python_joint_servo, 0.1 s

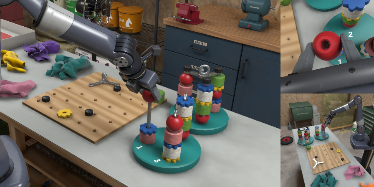R joints 14 22 95 36 37 -60, 568 -45 205, 56 23 -80, 38 -93 0, 50. Torso joints 521. Base. Camera 49 -909 719, 43 78 -45, 88 -47 4
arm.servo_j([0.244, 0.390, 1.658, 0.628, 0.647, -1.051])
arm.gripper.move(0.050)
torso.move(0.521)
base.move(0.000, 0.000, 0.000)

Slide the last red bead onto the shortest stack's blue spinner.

arm.servo_j([0.242, 0.446, 1.699, 0.713, 0.570, -1.153])
arm.gripper.move(0.040)
